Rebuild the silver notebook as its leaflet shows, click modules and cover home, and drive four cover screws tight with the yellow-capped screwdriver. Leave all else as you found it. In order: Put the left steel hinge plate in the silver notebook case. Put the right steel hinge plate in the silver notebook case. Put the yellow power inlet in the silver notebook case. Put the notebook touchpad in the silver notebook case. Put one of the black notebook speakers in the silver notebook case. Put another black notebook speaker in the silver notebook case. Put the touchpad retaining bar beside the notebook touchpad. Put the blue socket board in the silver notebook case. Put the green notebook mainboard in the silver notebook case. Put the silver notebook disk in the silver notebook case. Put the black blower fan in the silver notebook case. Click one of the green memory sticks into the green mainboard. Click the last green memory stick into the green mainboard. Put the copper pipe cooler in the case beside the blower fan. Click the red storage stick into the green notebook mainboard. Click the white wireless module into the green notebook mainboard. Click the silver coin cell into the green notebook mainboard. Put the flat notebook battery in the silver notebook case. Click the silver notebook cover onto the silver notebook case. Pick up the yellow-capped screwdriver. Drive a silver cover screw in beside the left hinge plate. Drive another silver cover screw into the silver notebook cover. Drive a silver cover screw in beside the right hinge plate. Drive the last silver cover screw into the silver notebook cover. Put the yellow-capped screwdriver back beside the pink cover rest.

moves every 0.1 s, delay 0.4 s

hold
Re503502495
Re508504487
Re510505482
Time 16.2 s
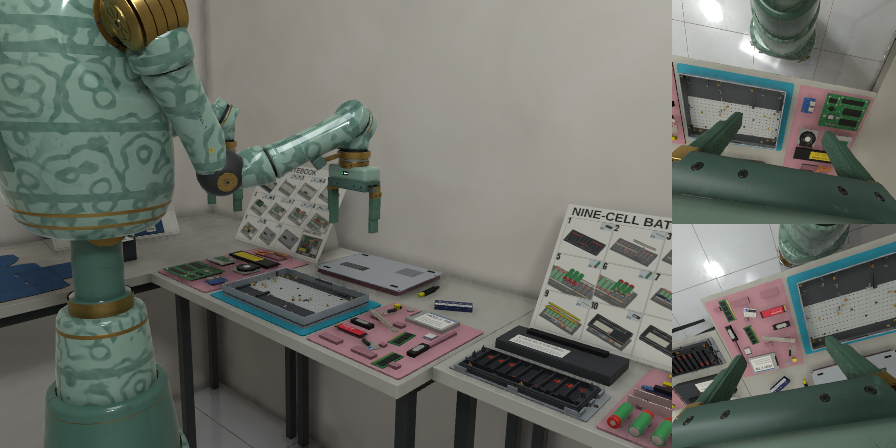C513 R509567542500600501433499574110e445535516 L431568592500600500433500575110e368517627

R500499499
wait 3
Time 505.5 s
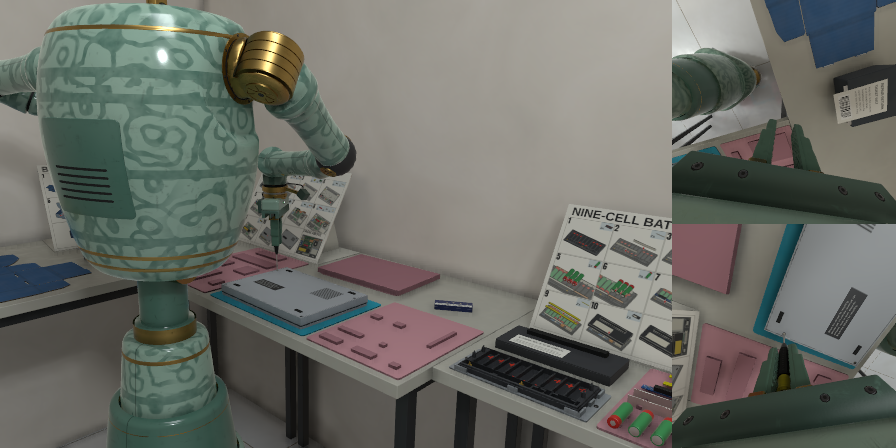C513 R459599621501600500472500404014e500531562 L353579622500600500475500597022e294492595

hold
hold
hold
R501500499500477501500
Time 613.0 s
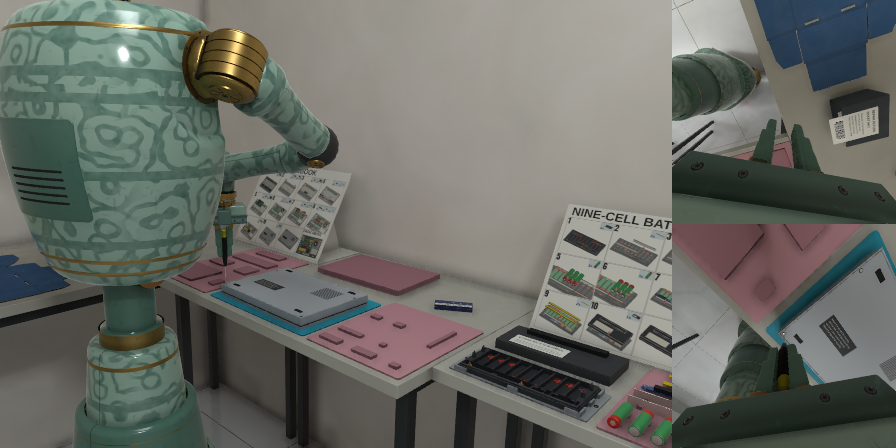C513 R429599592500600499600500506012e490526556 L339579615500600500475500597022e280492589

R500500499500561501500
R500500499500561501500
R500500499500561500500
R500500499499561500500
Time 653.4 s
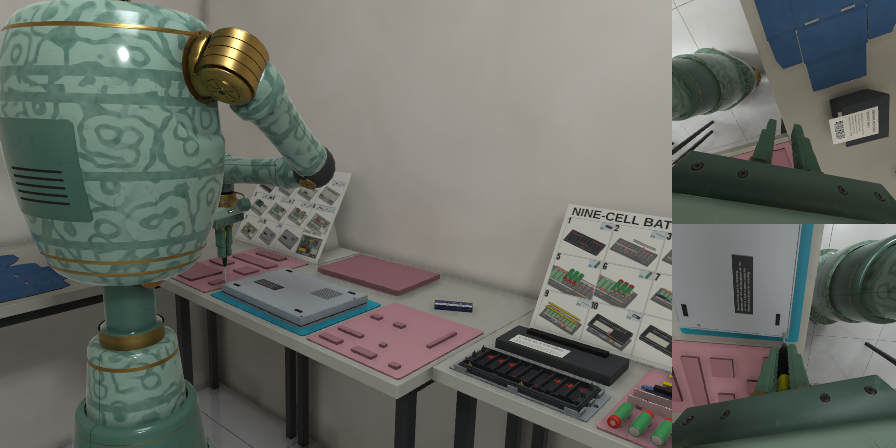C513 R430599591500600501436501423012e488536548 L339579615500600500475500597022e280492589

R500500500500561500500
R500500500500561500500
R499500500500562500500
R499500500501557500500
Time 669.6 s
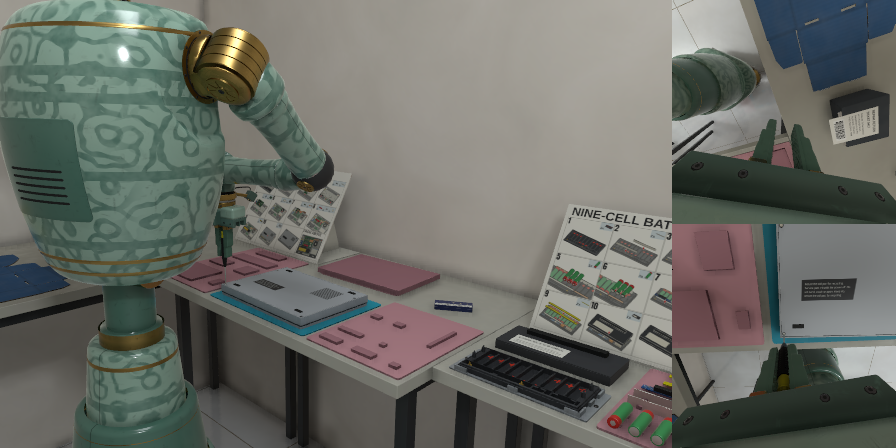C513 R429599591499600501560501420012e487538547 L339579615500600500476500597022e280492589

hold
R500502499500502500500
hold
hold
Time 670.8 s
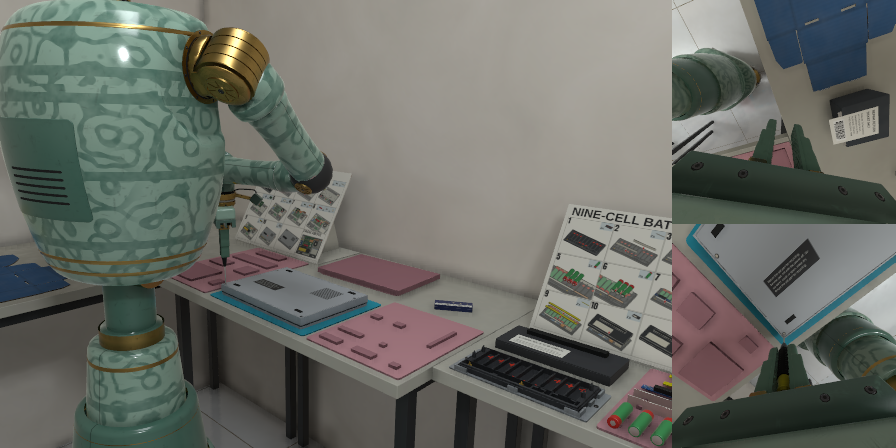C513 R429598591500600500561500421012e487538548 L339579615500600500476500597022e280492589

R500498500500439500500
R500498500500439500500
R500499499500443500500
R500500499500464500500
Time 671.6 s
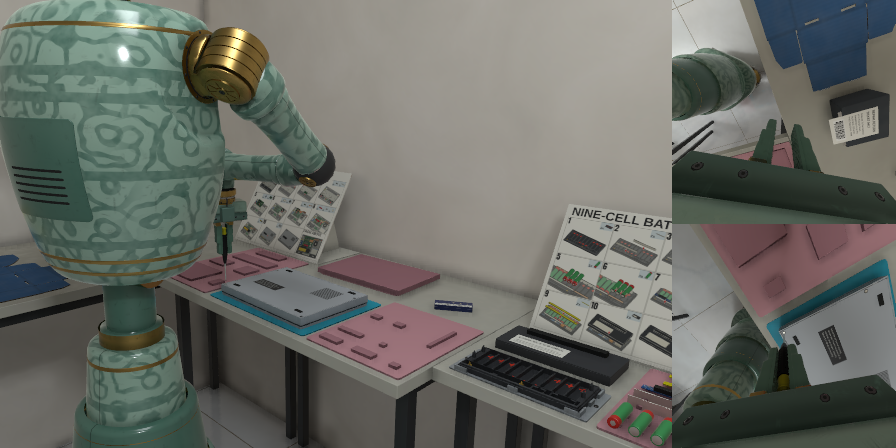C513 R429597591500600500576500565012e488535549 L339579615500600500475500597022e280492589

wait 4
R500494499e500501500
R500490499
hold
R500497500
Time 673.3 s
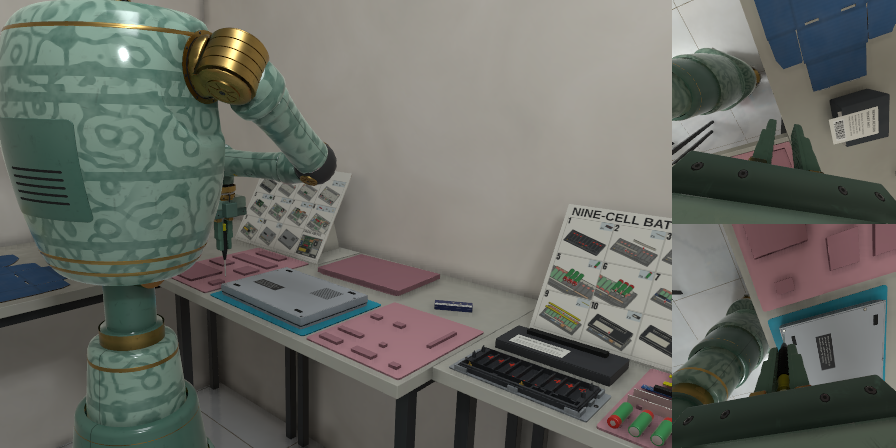C513 R430594592500600500574500567012e491534551 L340579616500600500475500597022e282492590

B515490501
hold
hold
hold
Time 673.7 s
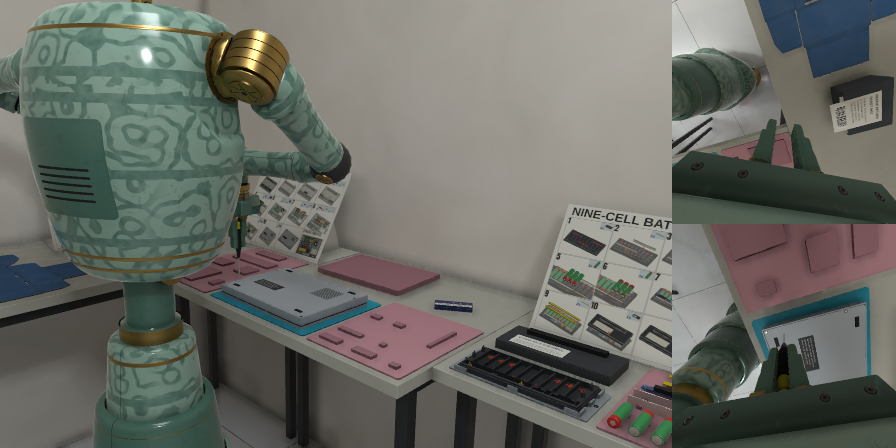C513 R439594598500600500574500567012e500534557 L350579622500600500475500597022e291492595

hold
hold
R511500498500508500500
R522499495500517500500
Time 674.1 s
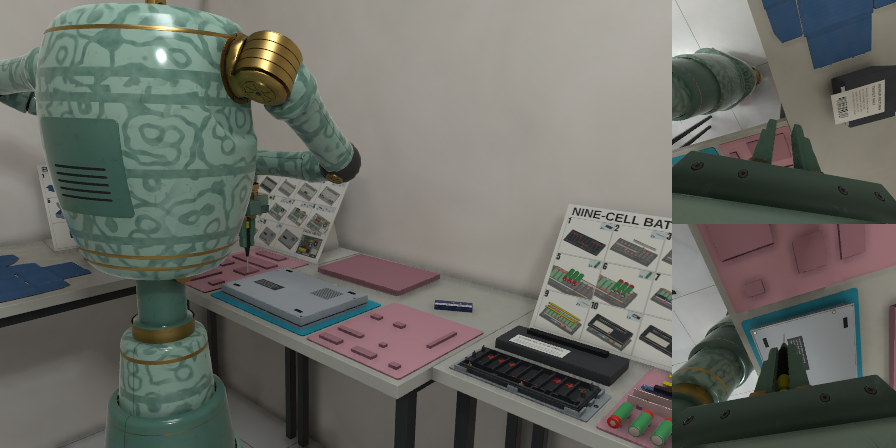C513 R442594599500600500574500567012e502534558 L352579623500600500475500597022e292492596

R535499492500528500500
R546500490500536500500
R553501489500540500500
R555500489500542500500
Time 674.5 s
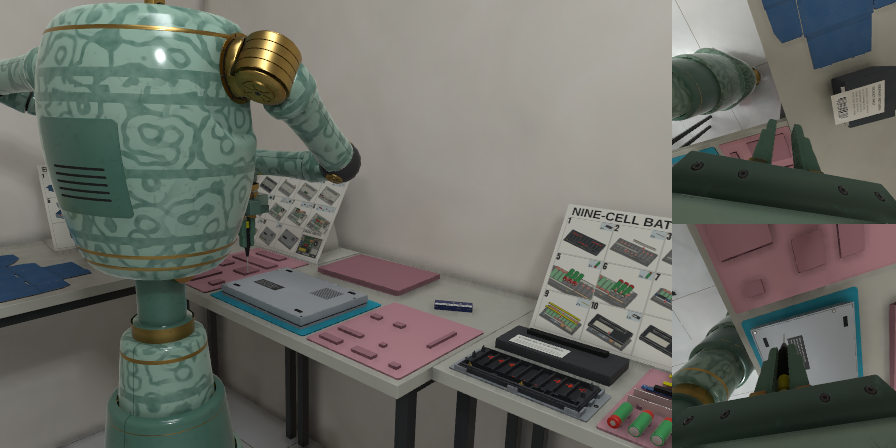C513 R445594599500600500579500561012e505534556 L352579623500600500475500597022e292492596

R553500488500542500500
R553500488500542500500
R554500488500542500500
R554499489500542500500
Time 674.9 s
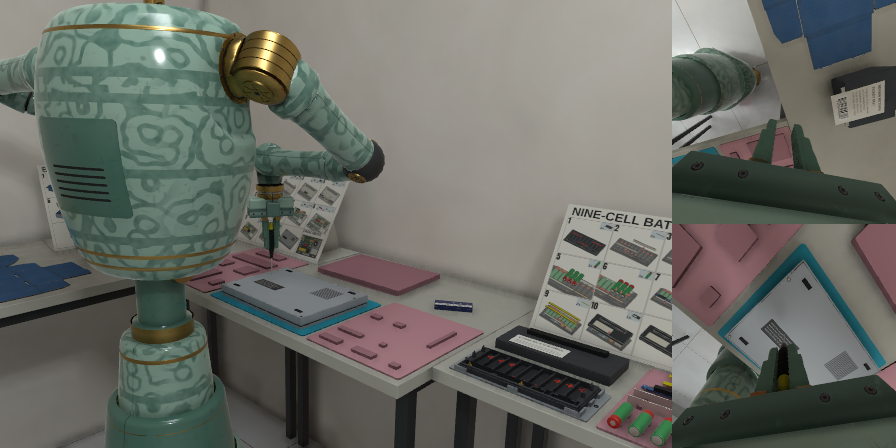C513 R464594595500600500599500513012e520532545 L352579623500600500475500597022e292492596

R554500488500542500500
R554500489500542500500
R554500489500542499500
R554499488500542499500
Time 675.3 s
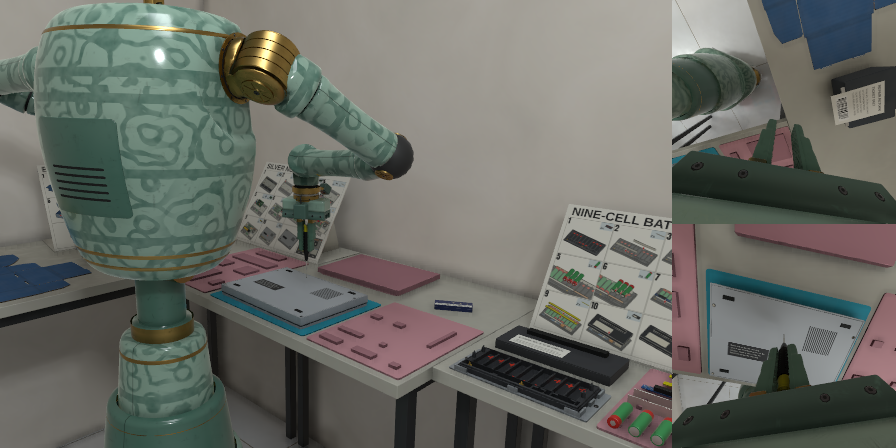C513 R487594590500600500588501452012e532527531 L352579623500600500475500597022e292492596

R554499488500542500500
R555500488500542500500
R554500489500541500500
R554499489500541499500
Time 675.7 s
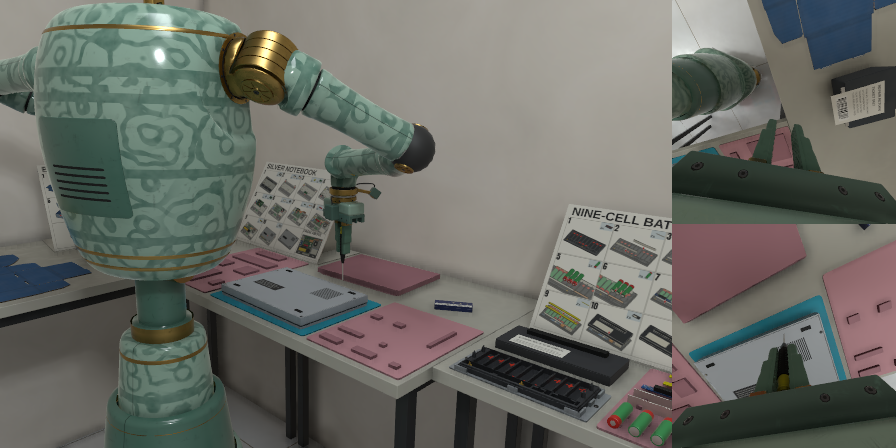C513 R509594585500600500544500410012e538522519 L352579623500600500475500597022e292492596

R553499489500541499500
R554499489501542499500
R554499489501542500500
R553499489501541500500
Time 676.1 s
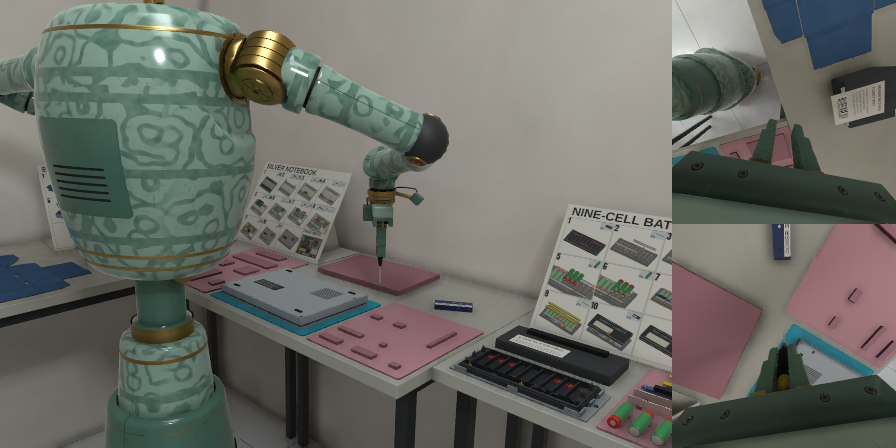C513 R532594580500600500484500401012e541517511 L352579623500600500475500597022e292492596

R548500490500540499500
R541501491500536499500
R528506494500523499500
R516511496500510499500
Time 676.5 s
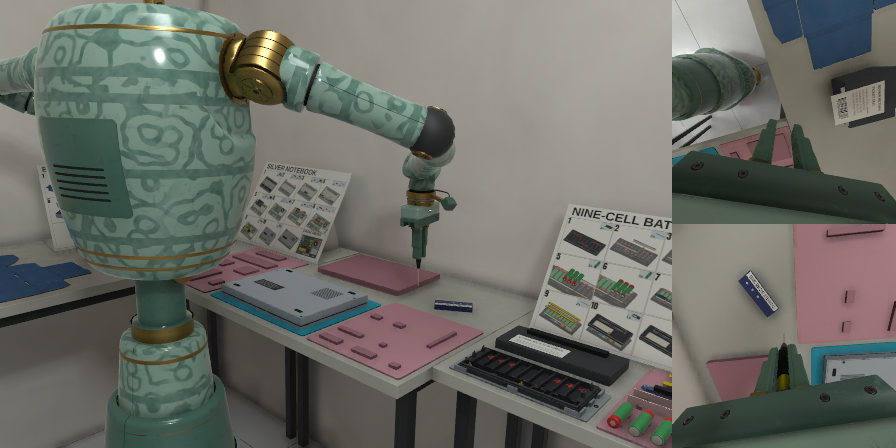C513 R558594575500600500424500435012e542515509 L352579623500600500475500597022e292492596

R506514498
R502513500
R499509501
R499503500
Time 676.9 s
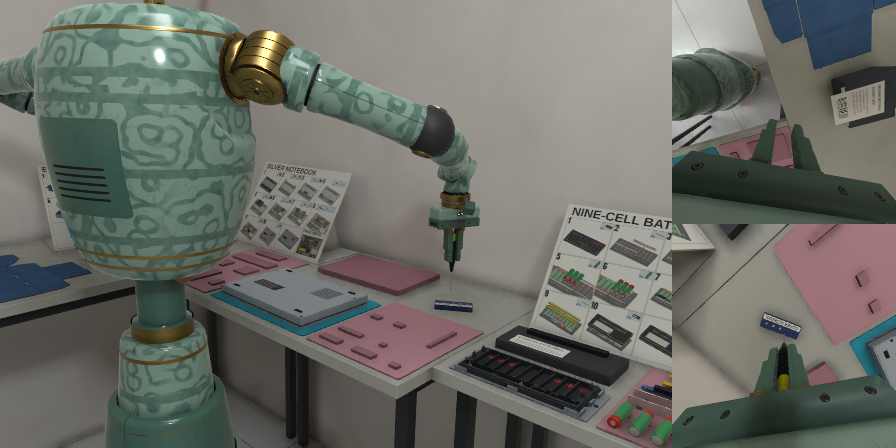C513 R570596572500600500406500466012e542516511 L352579623500600500475500597022e292492596

hold
hold
hold
hold
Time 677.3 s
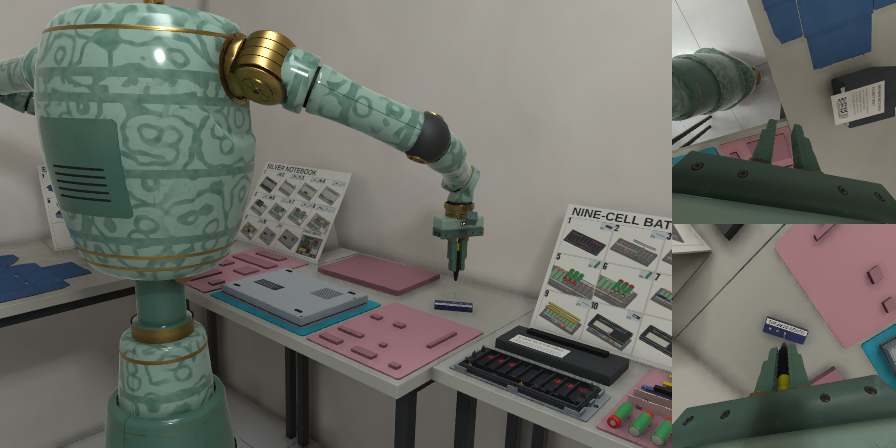C513 R571601572501600500406500466012e541518513 L352579623500600500475500597022e292492596

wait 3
R499502501500500501500
R499503501
R499504501
R499504501
R499504500
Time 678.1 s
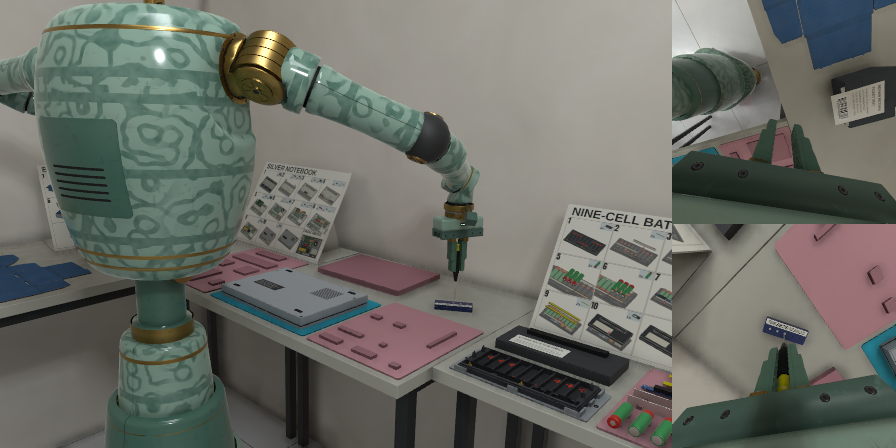C513 R571601572500600500406500466012e541518513 L352579623500600500475500597022e292492596

R500503500
hold
hold
hold
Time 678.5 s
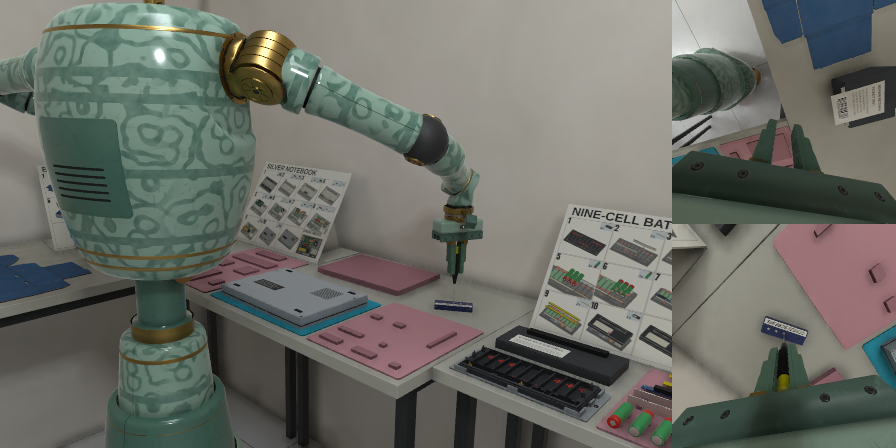C513 R571603573500600500406500466012e540519514 L352579623500600500475500597022e292492596

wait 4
R500500499
R500499499
R500498499
R500497500
hold
R500497500
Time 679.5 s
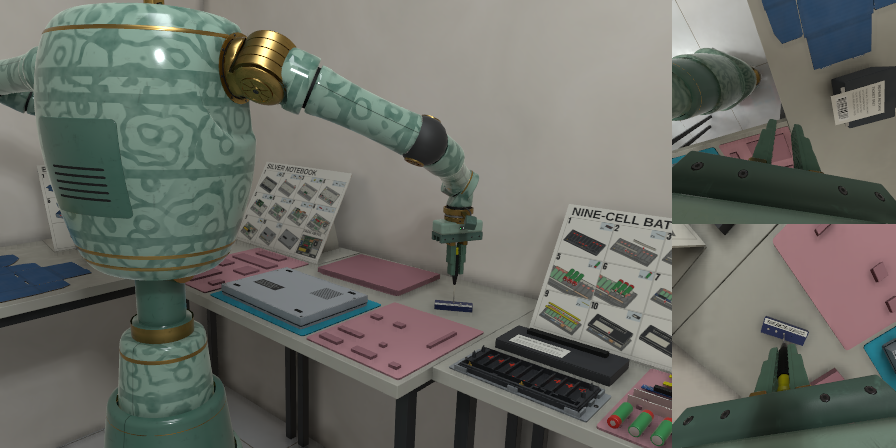C513 R571603573500600500406500466012e540519514 L352579623500600500475500597022e292492596

R500497500
R500496500
R499497500
hold
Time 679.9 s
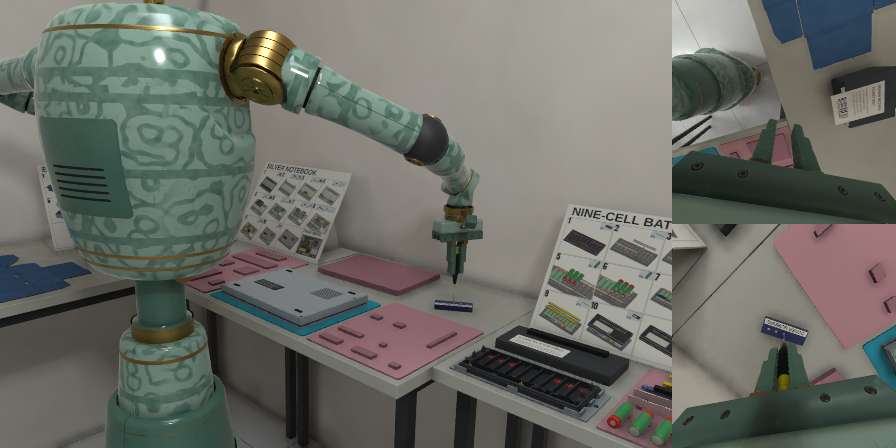C513 R571602573500600499406500466012e540519514 L352579623500600500475500597022e292492596

hold
hold
hold
hold
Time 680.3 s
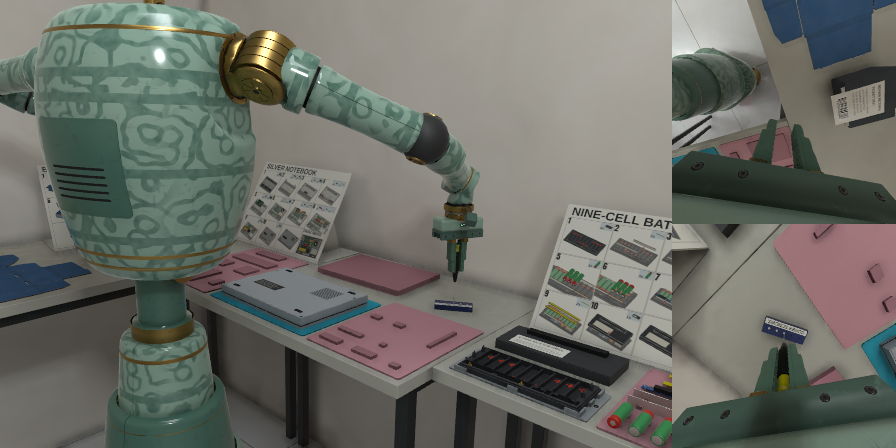C513 R571601573500600500406500466012e541518513 L352579623500600500475500597022e292492596

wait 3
R500501500
R500502500
R500503500
R500503500
R500503500
R500502500
hold
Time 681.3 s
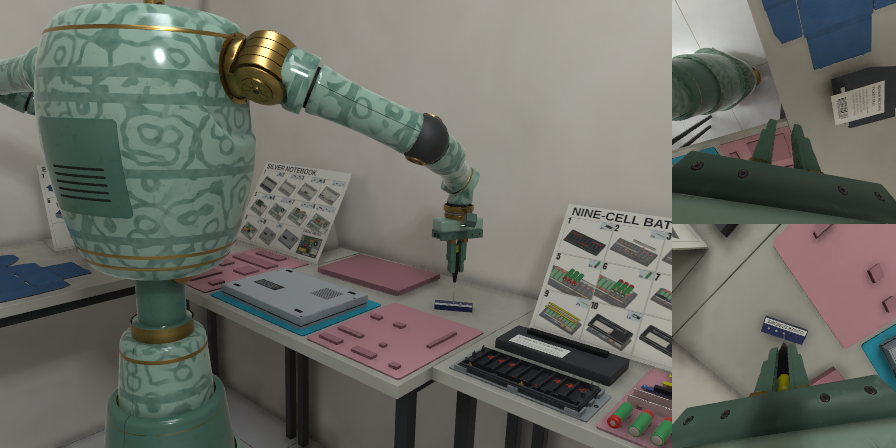C513 R571602573500600499406500466012e540519514 L352579623500600500475500597022e292492596

hold
hold
hold
hold
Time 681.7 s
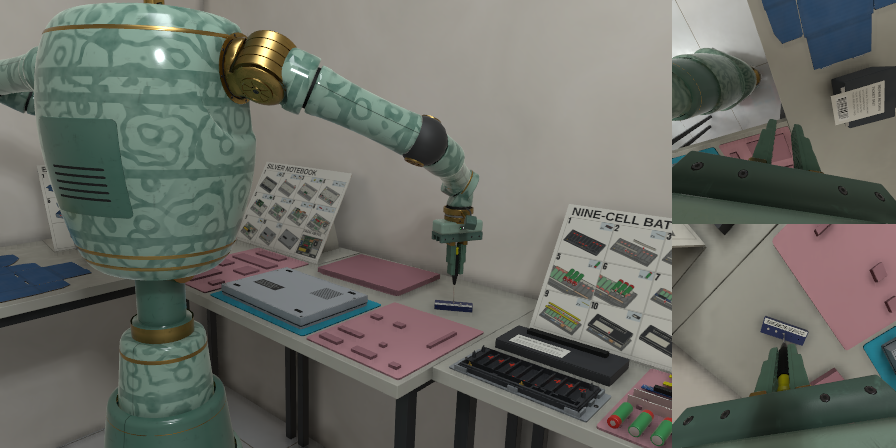C513 R571603573500600500406500466012e540519514 L352579623500600500475500597022e292492596

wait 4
R500499499
R500498499
R500497500
hold
R499498500
R499497500
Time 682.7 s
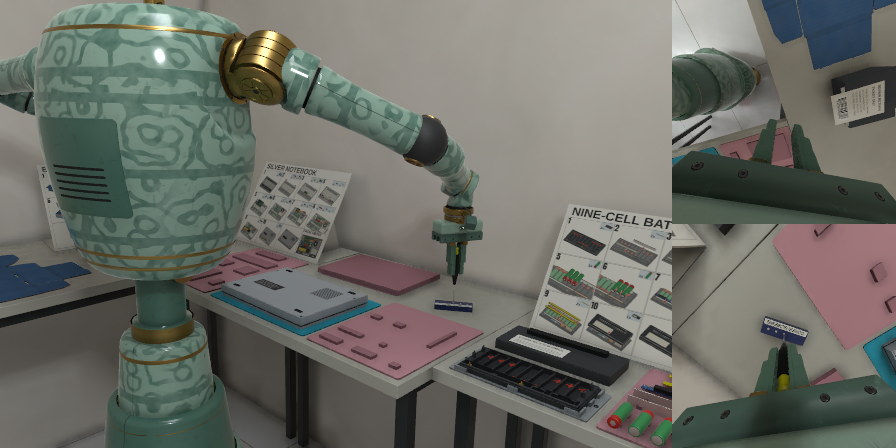C513 R571603573500600499406500466012e540519514 L352579623500600500475500597022e292492596

R500496500
R500497500
hold
hold
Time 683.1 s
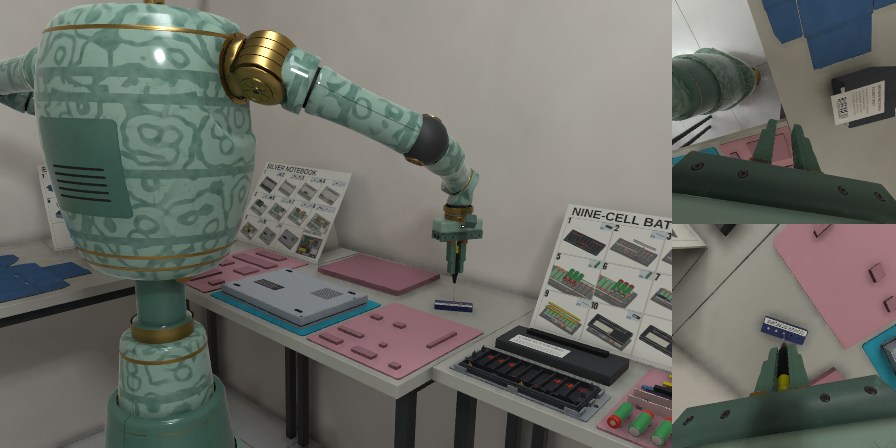C513 R571602573500600500406500466012e540519514 L352579623500600500475500597022e292492596

hold
hold
hold
R499499500
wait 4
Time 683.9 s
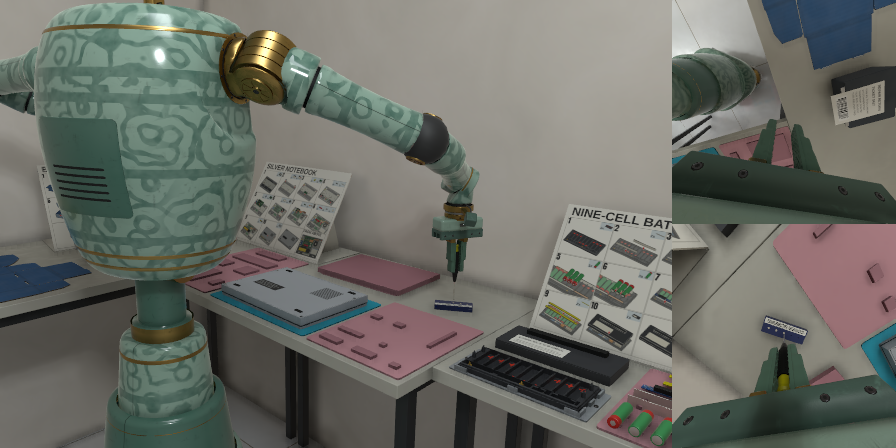C513 R571601573500600500406500466012e541518513 L352579623500600500475500597022e292492596

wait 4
R500501500
R500502500500500499500
R500503500
R500503500
R500503500
R500503500
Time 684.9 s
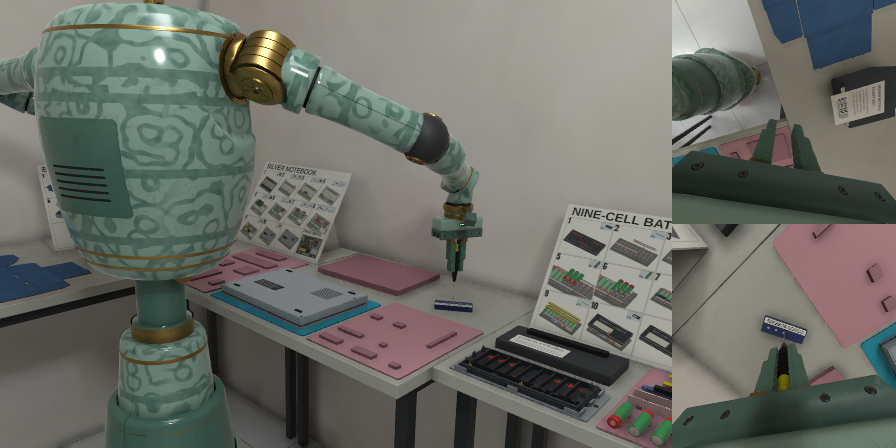C513 R571602573500600500406500466012e541519513 L352579623500600500475500597022e292492596

hold
hold
hold
hold
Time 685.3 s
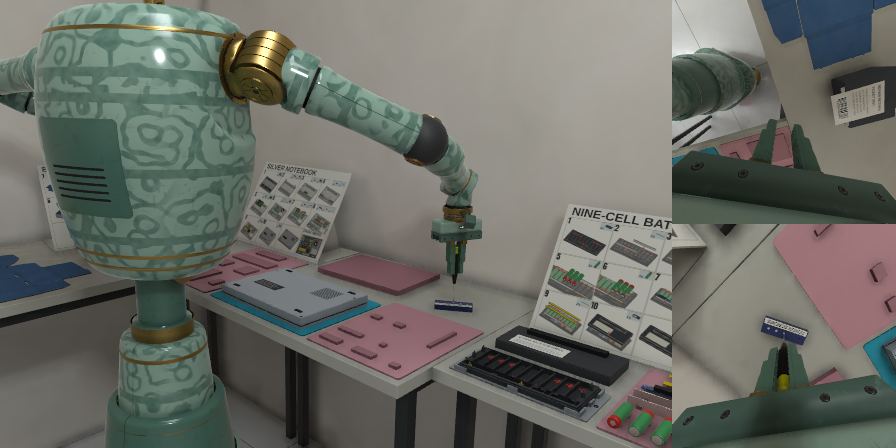C513 R571603573501600499406500466012e540519514 L352579623500600500475500597022e292492596

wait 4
R500499500
R499498500
R500497500
hold
R500498500
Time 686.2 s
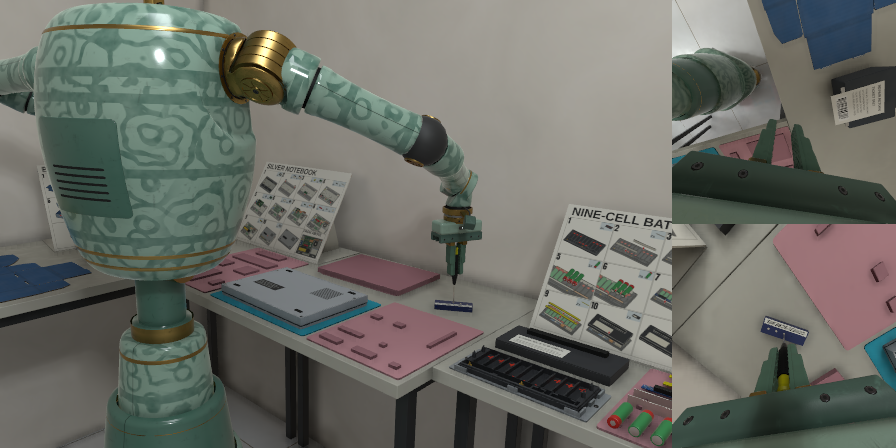C513 R571603573501600499406500466012e540519514 L352579623500600500475500597022e292492596

R499497500
R500496499
R500497499
R500498500
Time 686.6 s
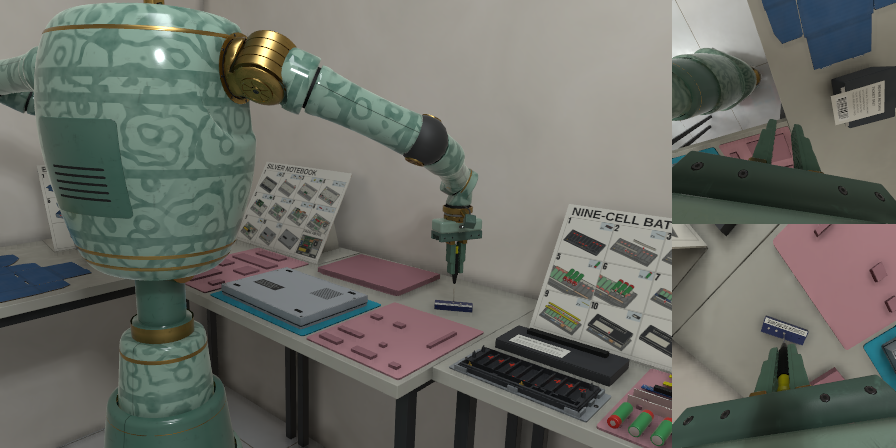C513 R571602573501600499406500466012e540519514 L352579623500600500475500597022e292492596

hold
hold
hold
hold
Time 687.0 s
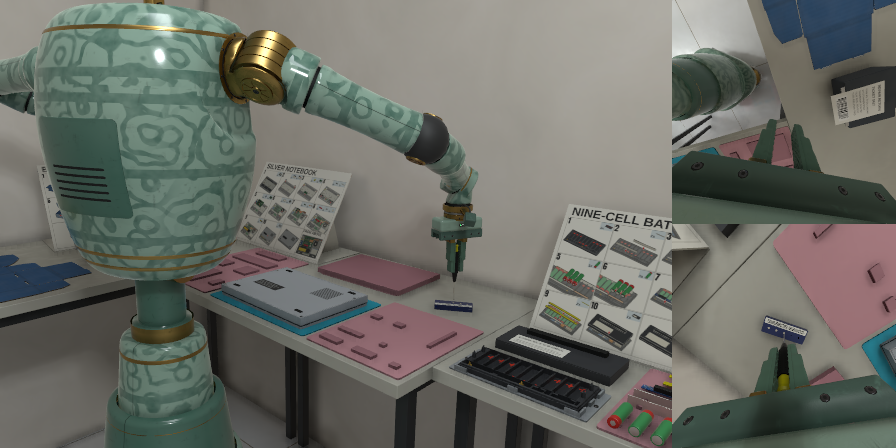C513 R571601573501600500406500466012e541518513 L352579623500600500475500597022e292492596

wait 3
R500501499
R500502499501500501500
R500503500
R500503500
R500503500
R500502500
R500501500
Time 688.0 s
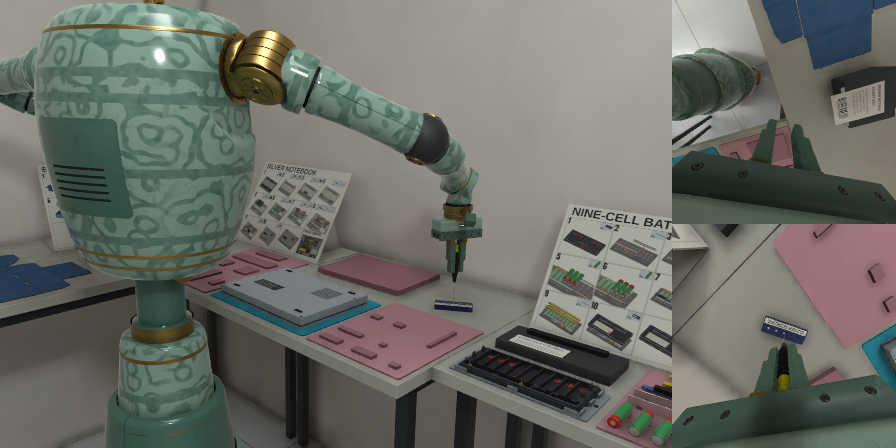C513 R571602573500600500406500466012e540519513 L352579623500600500475500597022e292492596

hold
hold
hold
hold
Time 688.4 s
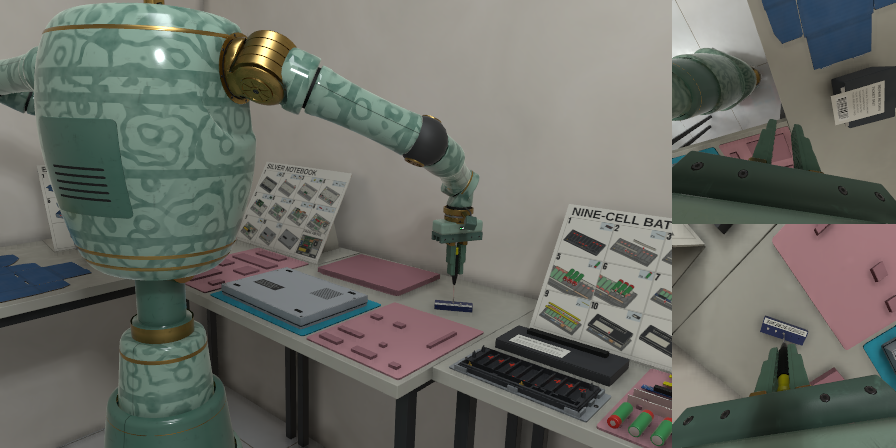C513 R571603573500600500406500466012e540519514 L352579623500600500475500597022e292492596

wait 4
R500499500
R500498500
R500497500
hold
R500497500
R500497500
R500496500
hold
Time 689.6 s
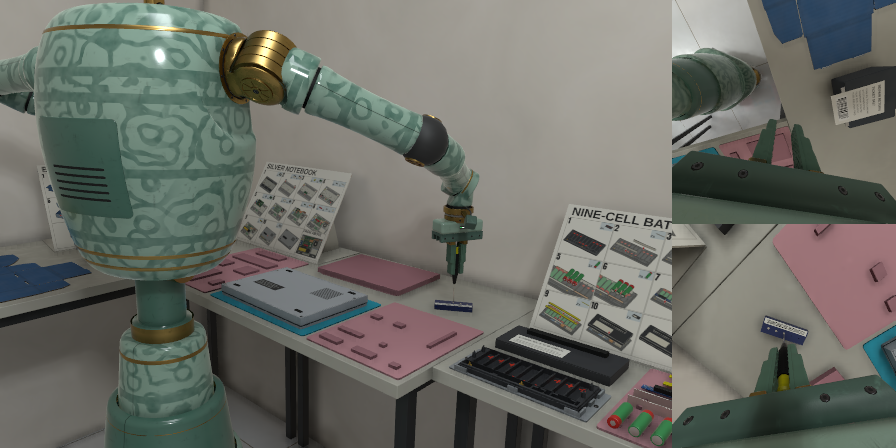C513 R571603573500600500406500466012e540519513 L352579623500600500475500597022e292492596

hold
hold
hold
hold
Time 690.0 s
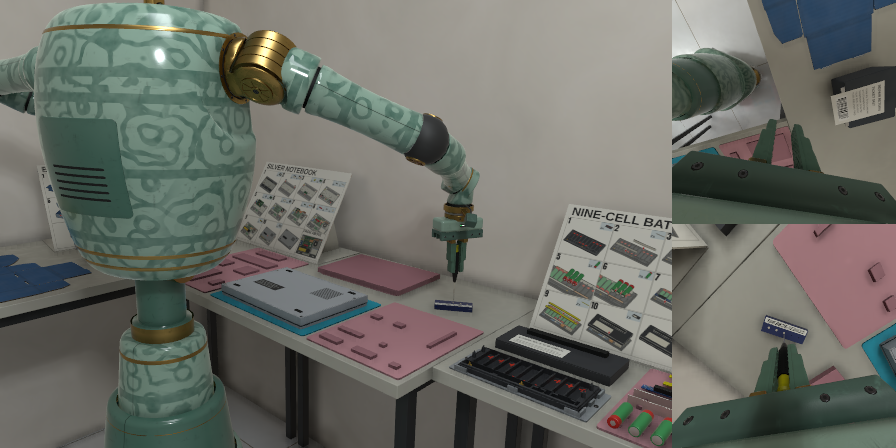C513 R571601573500600500406500466012e541518513 L352579623500600500475500597022e292492596

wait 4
R500501500499500500500
R500503500
R499504500
R500503499
R500502499
hold
hold
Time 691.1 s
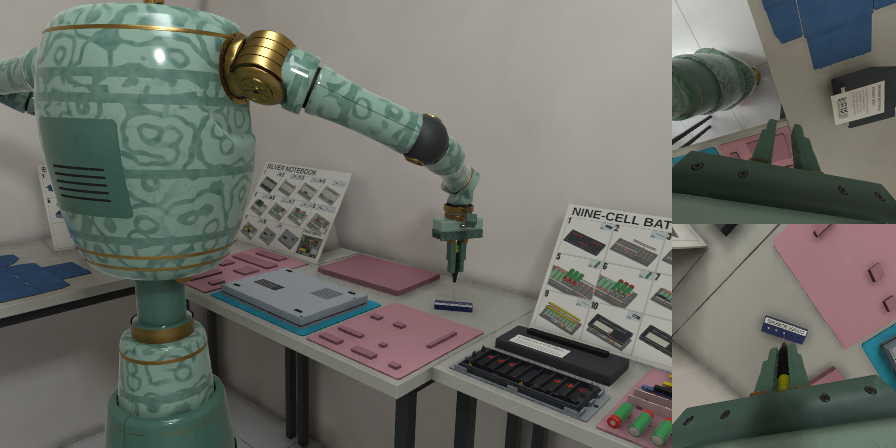C513 R571602573500600499406499466012e540519514 L352579623500600500475500597022e292492596

R500500500
hold
hold
hold
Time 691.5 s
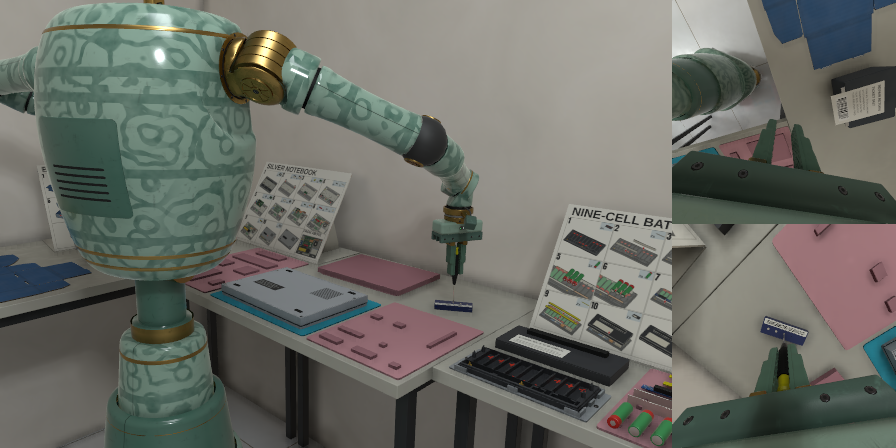C513 R571603573500600499406500466012e540519514 L352579623500600500475500597022e292492596

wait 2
R500499500
hold
R500498500
R500497500
hold
R500498499
R500497499
R500496500
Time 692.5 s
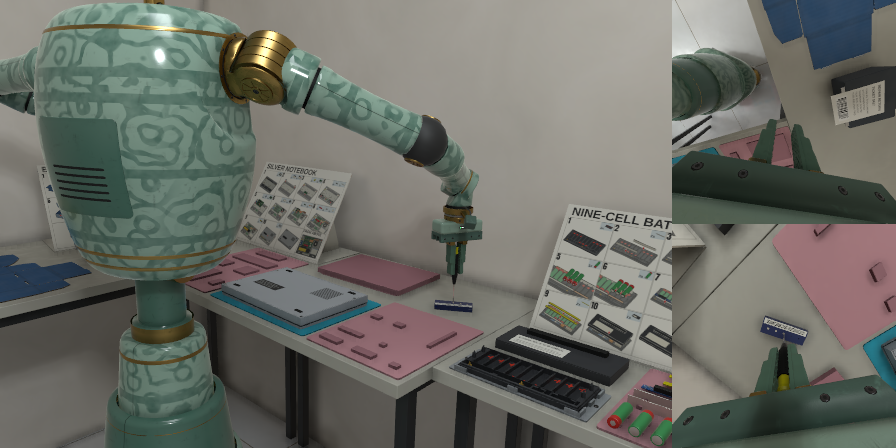C513 R571603573500600499406500466012e540519514 L352579623500600500475500597022e292492596

hold
hold
hold
hold
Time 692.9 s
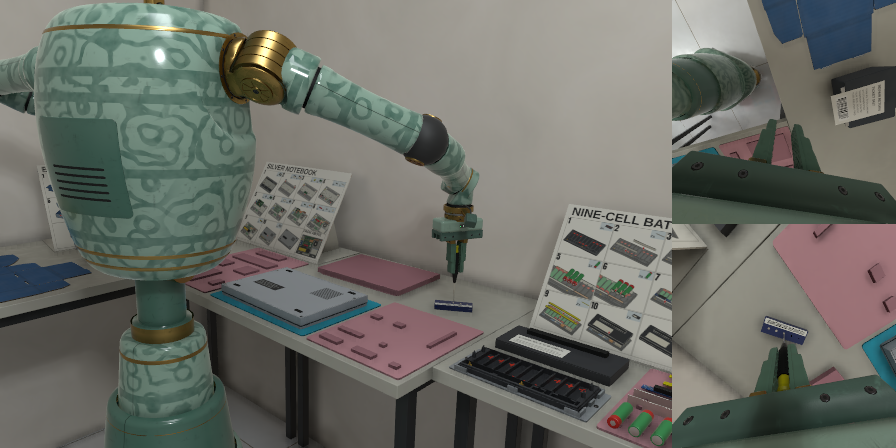C513 R571602573500600500406500466012e540519514 L352579623500600500475500597022e292492596

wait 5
R499501499500500499500
R499503499
R500504500
R500503500
R500502500
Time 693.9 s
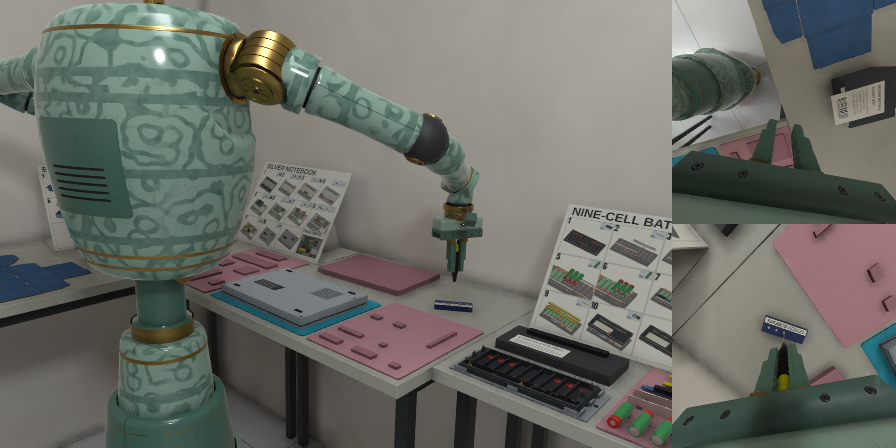C513 R571602573501600499406500466012e540519513 L352579623500600500475500597022e292492596

hold
hold
hold
hold
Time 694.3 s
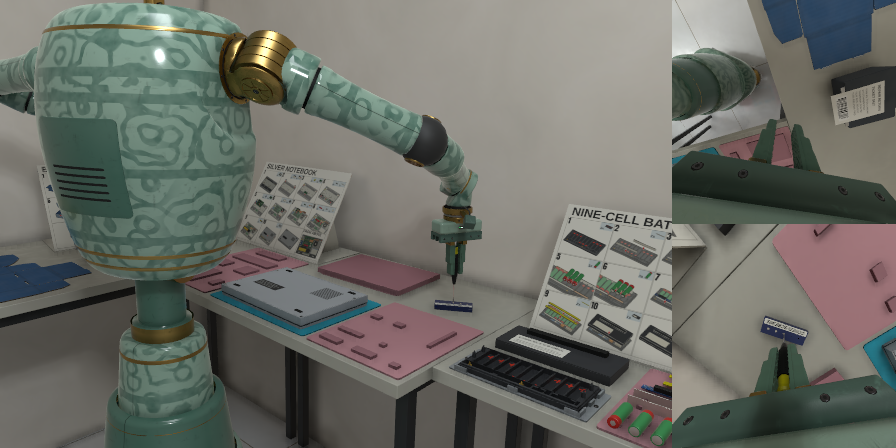C513 R571603573501600499406500466012e540519514 L352579623500600500475500597022e292492596

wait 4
R500499500
R500498500
hold
R500498500
R500498500
R500497500
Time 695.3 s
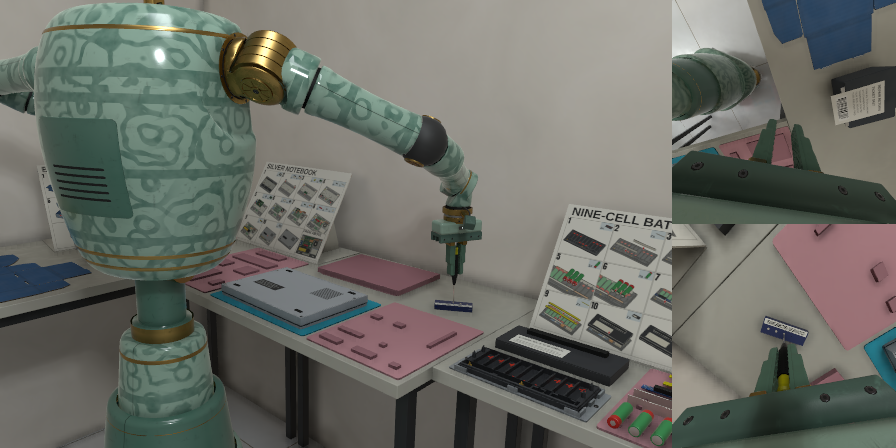C513 R571603573501600499406500466012e540519514 L352579623500600500475500597022e292492596

R500496500
R499496499
hold
R500499499
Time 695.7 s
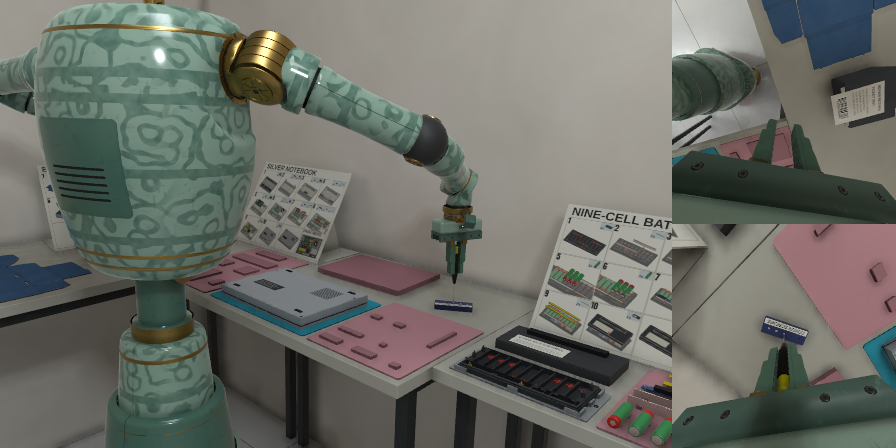C513 R571602573501600499406500466012e540519514 L352579623500600500475500597022e292492596

hold
hold
hold
hold
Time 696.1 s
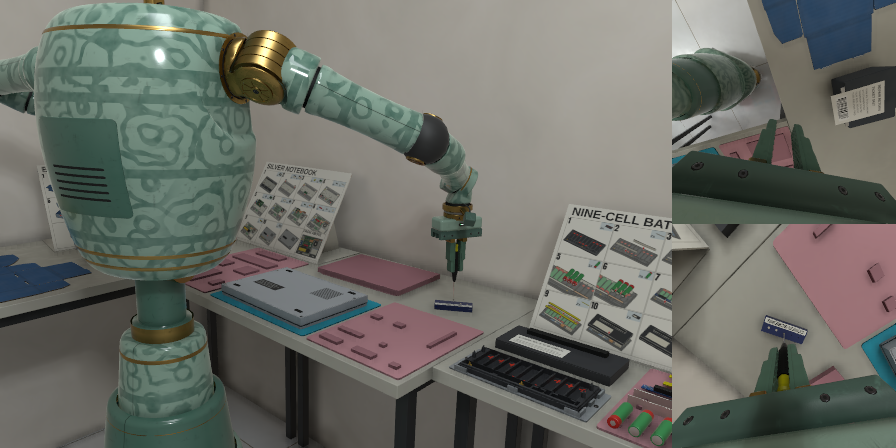C513 R571601573501600499406500466012e541518513 L352579623500600500475500597022e292492596

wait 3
R500493500
R500486500
R500482500
R500485500
R499491500
R500496500
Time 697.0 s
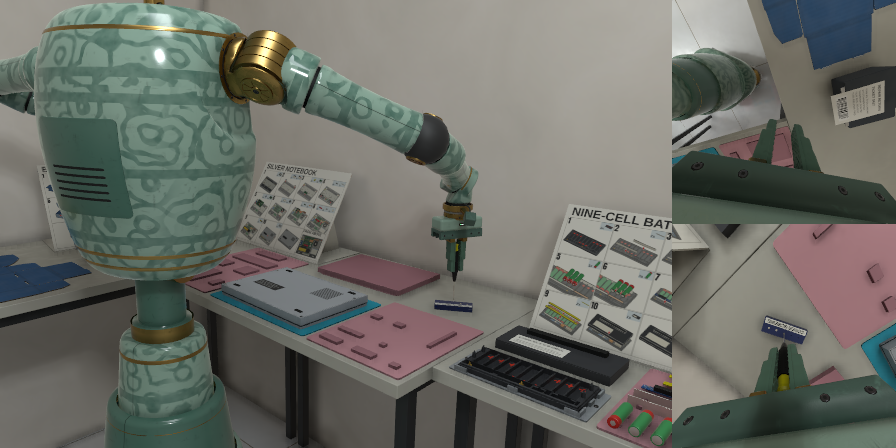C513 R571599573501600499406501466012e541517512 L352579623500600500475500597022e292492596

hold
hold
B499500500
B494504500
